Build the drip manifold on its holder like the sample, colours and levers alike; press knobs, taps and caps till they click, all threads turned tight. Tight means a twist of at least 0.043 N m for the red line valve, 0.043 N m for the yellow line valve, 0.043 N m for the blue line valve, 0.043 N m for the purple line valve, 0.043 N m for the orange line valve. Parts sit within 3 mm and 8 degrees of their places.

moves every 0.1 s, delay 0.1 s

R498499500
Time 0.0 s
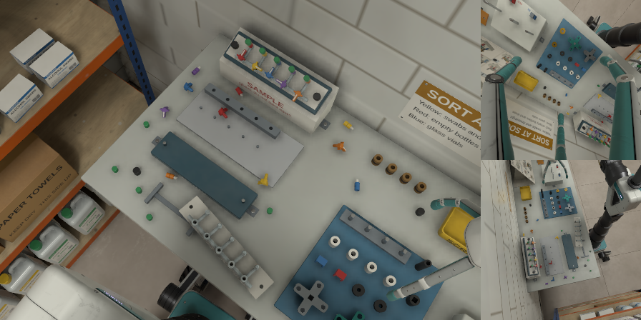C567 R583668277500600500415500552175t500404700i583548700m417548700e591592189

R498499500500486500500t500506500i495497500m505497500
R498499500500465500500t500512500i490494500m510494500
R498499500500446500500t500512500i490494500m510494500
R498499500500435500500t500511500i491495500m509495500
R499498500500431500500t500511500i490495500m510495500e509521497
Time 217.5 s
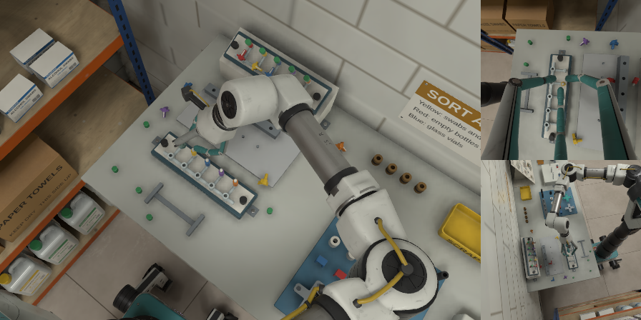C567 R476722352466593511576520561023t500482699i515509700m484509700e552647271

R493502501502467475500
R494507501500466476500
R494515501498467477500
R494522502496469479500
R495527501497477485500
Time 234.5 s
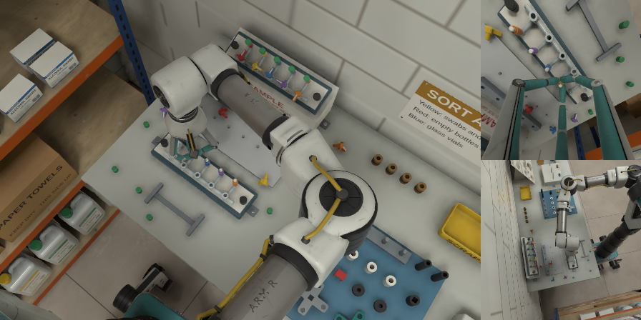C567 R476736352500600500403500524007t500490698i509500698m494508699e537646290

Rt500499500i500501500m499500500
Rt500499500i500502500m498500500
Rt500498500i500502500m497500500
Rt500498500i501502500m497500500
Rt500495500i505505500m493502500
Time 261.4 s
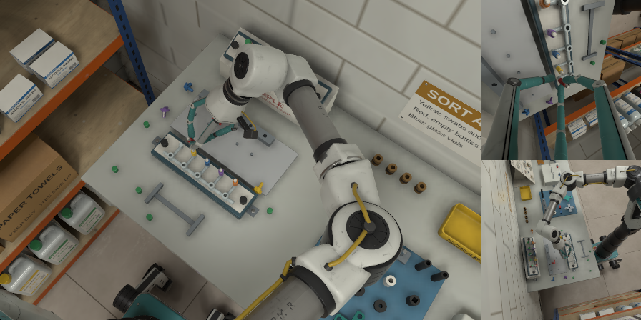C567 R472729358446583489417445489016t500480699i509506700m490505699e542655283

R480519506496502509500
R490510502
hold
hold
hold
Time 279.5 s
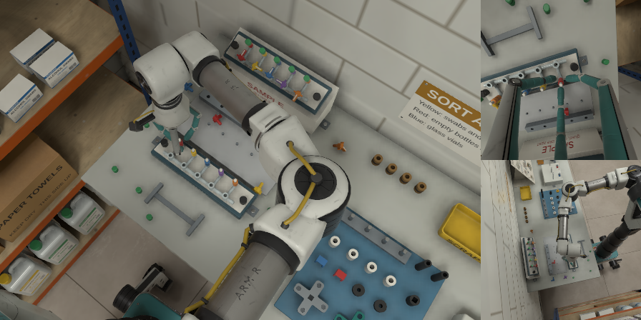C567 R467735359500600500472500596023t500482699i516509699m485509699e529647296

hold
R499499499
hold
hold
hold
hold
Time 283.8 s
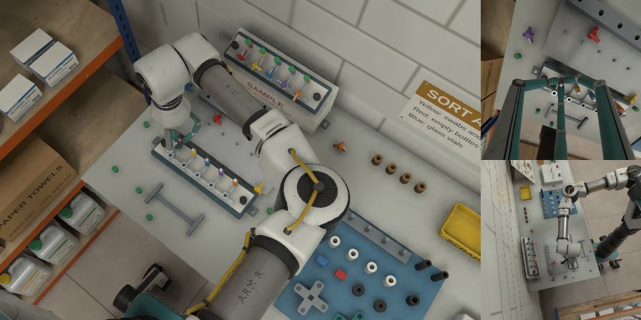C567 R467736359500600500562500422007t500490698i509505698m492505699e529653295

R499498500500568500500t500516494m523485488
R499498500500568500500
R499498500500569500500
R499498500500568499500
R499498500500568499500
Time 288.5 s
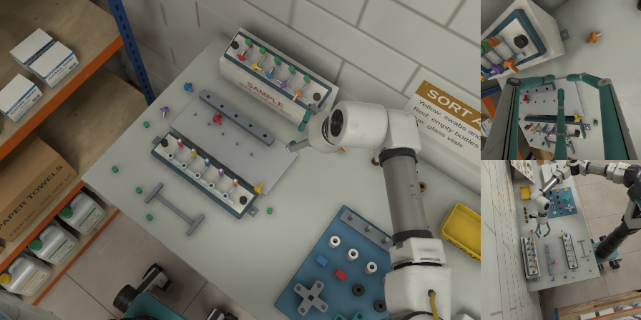C567 R545730359481591537515540410029t500479699i518510699m482511700e562659244

R561518497517466488500
R558522497517468488500
R552524497516472488500
R535518497511480491500
R517510498
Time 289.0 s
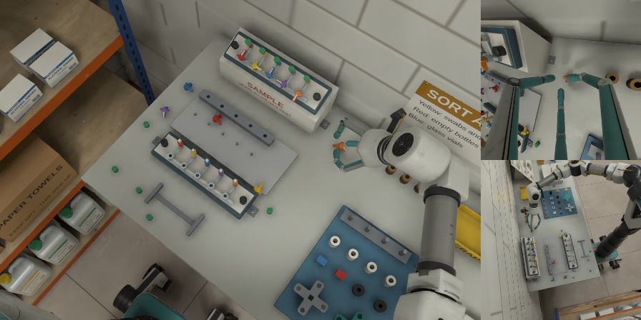C567 R568739359475585547556552435029t500479699i518510699m482511700e561666240

R504502500503496497500
hold
hold
hold
hold
hold
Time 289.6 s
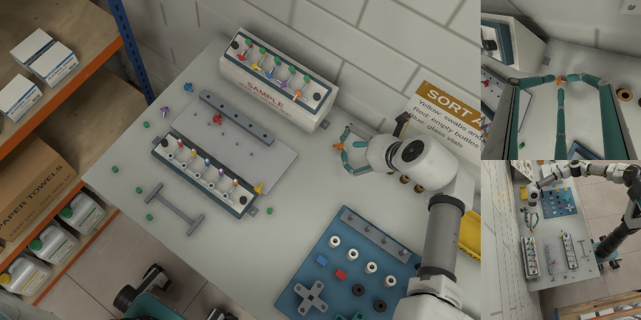C567 R570740359476584548559552439029t500479699i518510699m482511700e561667240

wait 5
R498497500
hold
hold
hold
R497504502
R496510504
R495514506
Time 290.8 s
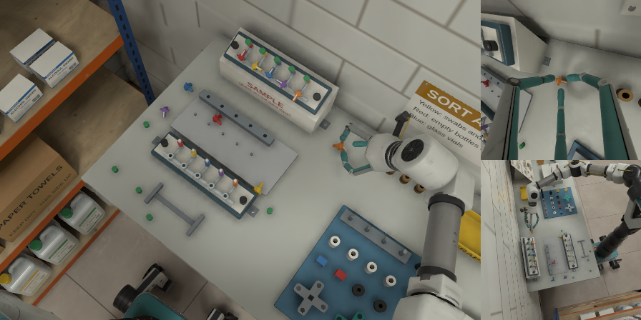C567 R569741360475584548559552439029t500479699i518510699m482511700e560668240

R495513507
R497508505500500500500
hold
hold
hold
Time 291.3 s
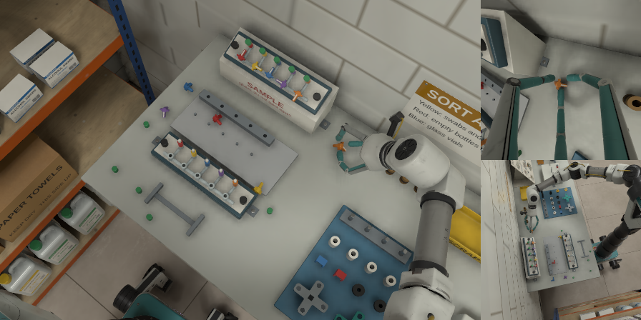C567 R568745362475584548559552439029t500479699i518510699m482511700e559669243

hold
R498498499t500502501m504498500
hold
Rt500503501m504498500
Rt500505500m504497500
Rt500505500m504497500
Rt500506499m504497500
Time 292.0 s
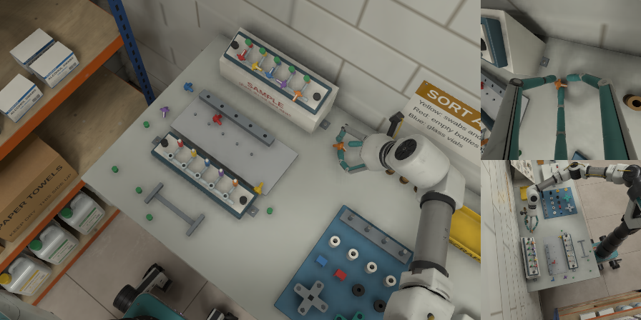C567 R568745362475584548559552439021t500484700i518510699m487507700e559669243

Rt500505499
Rt500507498m504497499
Rt500507498m506496498
Rt500507498m506495497
Rt500507498m506494497
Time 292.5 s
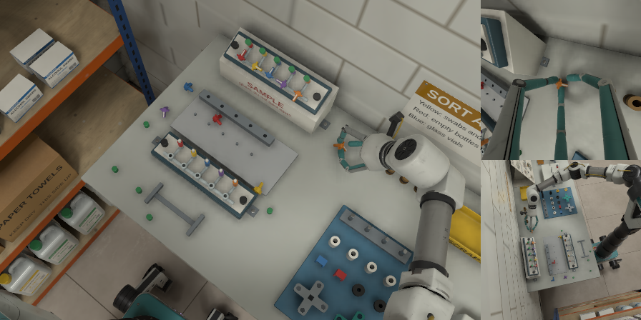C567 R568745362475584548559552439018t500488700i518510699m489508700e559669243

Rm505492497
Rm504491498
hold
R496491499499502501500
R492476497497505502500
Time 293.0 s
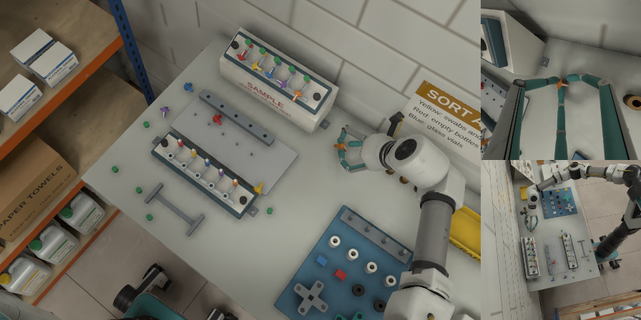C567 R568745362475584548559552439018t500488700i518510699m489507700e559669243

R482462493492511505500
R468455487486520509500
R457459482481527512500
R451468479478532513500e508473499
R450477478477534513500e505478504
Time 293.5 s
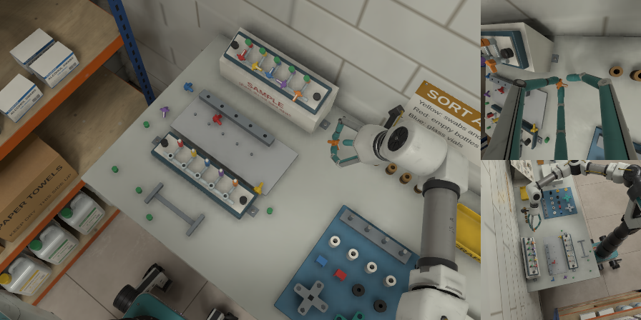C567 R558731357477589540537546419018t500489700i518510699m488507700e563659240

R449485478477535512500e503482507
R449489479477536510500
R449492479477537509500
R450492479477537507500
R450492479478537505500
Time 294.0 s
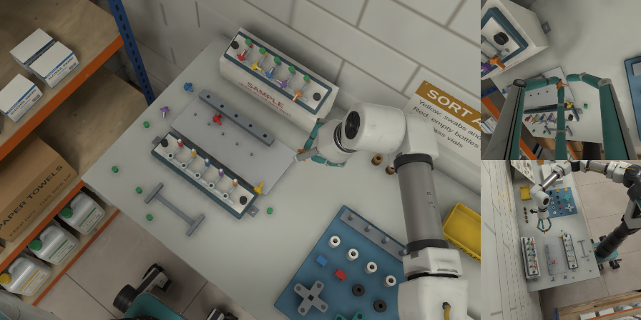C567 R536726346479596519480515403018t500489700i518510699m488507700e564653244

R450493478478537504500
R450492479478538502500
R450493479478538501500
R449493479478538499500
R449493479479538497500
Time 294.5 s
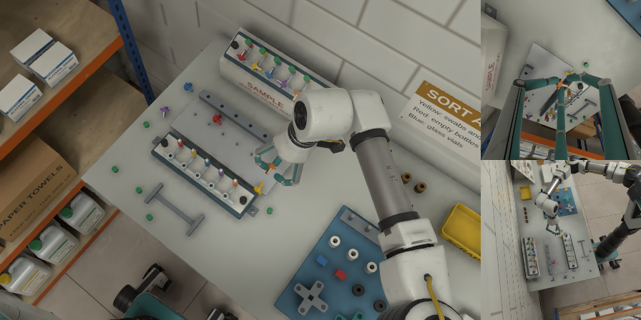C567 R518724337482598502436490424018t500489700i518510699m488507700e561651253

R449494479479538496500
R451497480480537495500
R454503481481535494500
R463513484484528494500
R477524490490517496500
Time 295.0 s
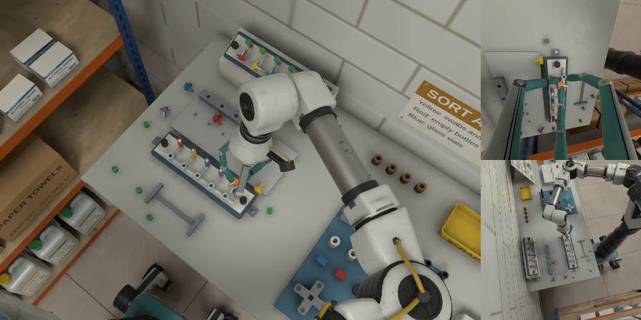C567 R499723327484597483407480470018t500489700i518510699m488507700e556652264

R489526495
hold
R499508499
hold
hold
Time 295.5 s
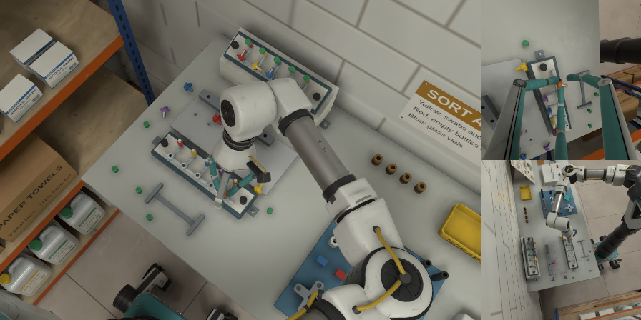C567 R495730325485596478404481482018t500489700i518510699m488507700e554655266

hold
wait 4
R499503498506500500500
R500506496511500501500
R500507495511500501500
R499505496
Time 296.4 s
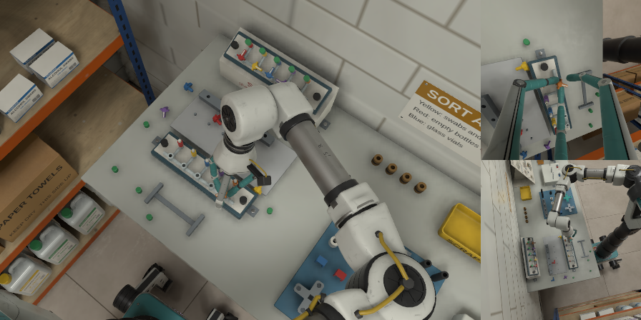C567 R496732324484598487404482480018t500489700i518510699m488507700e557656260

hold
R498501499
R498501498
R499501498499500500500
R499501501494500500500
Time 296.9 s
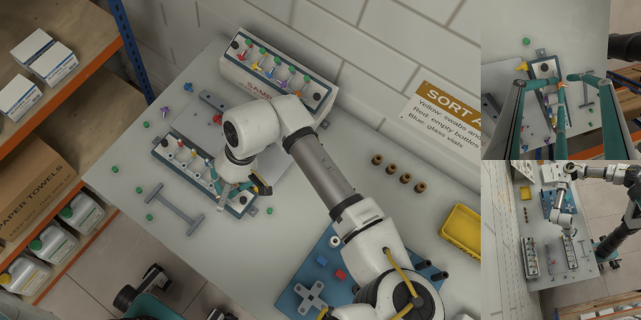C567 R496733324484598489404482479017t500489699i518510699m488507700e557656259

R499502505489500500500
R499503509484500500500
R499505510483500500500
R499507507487500500500
R498508503t500499501m501496499
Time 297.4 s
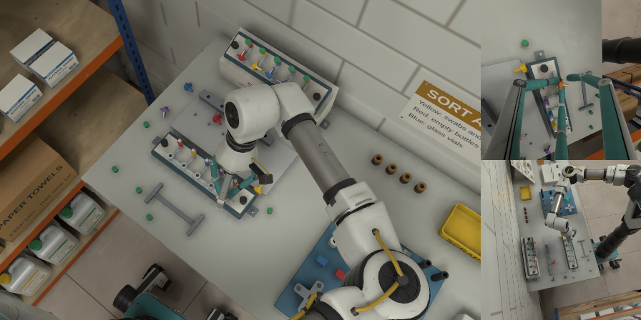C567 R496733325483595473404478483017t500490699i518510699m490509700e552657269

Rm501493499
Rm502492498
Rt500501500m504491498
Rt500501500
R499499500t500501500m505494498
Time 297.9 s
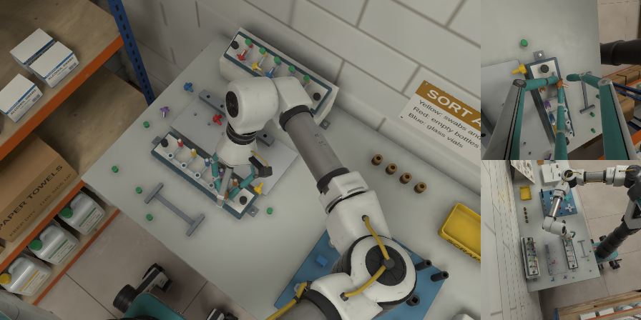C567 R495735325483594469404478484019t500486701i518510699m488505700e551658270

hold
hold
hold
R498502500501500499500
R497503500502500499500
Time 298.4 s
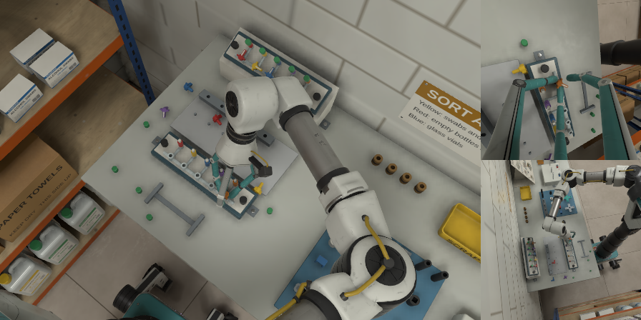C567 R496735326484594469404478484019t500486701i518510699m489505700e551658270

R497503500502500499500
hold
hold
hold
hold
